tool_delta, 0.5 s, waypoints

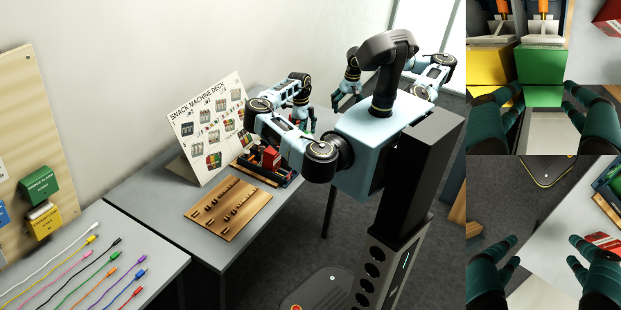R 467 983 1530, 0 100 0, -100 0 -8, 76, tips 18 -46 131, 19 46 131, -19 45 131, -19 -46 131. L 282 1019 1394, 16 98 -13, 60 0 80, 58, tips 19 37 131, 19 -37 131, -19 -37 131, -19 37 131. Base. Camera 1948, 0 63 78, 100 -1 0

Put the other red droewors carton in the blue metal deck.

R476582495500500481501t500500500i500500500m500500500r500500500 L495469459499501496501t500500500i500499500m500500500r500500500 B500500500
